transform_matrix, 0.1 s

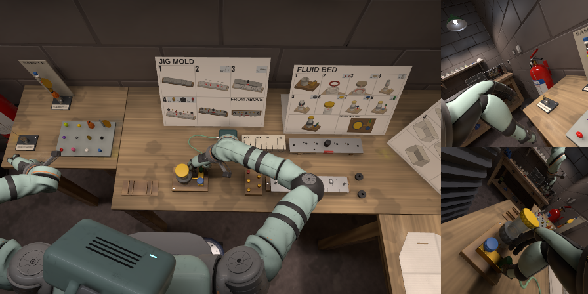R 405 -101 71, -2 2 -100, -1 100 2, 28, tips 13 19 104, 20 59 105, 6 59 105. L 389 474 186, 42 27 -87, -14 -93 -35, 72, tips 13 3 105, 19 -82 106, 5 -82 105. Base. Camera 43 -186 1187, 38 1 -93, 1 -100 0
right matrix: -1.000 -0.008 -0.019 0.405 -0.008 1.000 0.017 -0.101 0.019 0.017 -1.000 0.071; gripper: 0.028; thumb: 0.013 0.019 0.104; index: 0.020 0.059 0.105; middle: 0.006 0.059 0.105
left matrix: 0.898 -0.137 0.418 0.389 -0.265 -0.927 0.266 0.474 0.351 -0.349 -0.869 0.186; gripper: 0.072; thumb: 0.013 0.003 0.105; index: 0.019 -0.082 0.106; middle: 0.005 -0.082 0.105
base: 0.000 0.000 0.000

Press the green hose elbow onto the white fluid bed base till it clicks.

right matrix: -0.996 0.074 0.044 0.407 0.075 0.997 0.025 -0.102 -0.042 0.029 -0.999 0.108; thumb: 0.013 0.019 0.105; index: 0.020 0.060 0.105
left matrix: 0.898 -0.137 0.418 0.389 -0.265 -0.927 0.266 0.474 0.351 -0.350 -0.869 0.186; middle: 0.005 -0.081 0.105
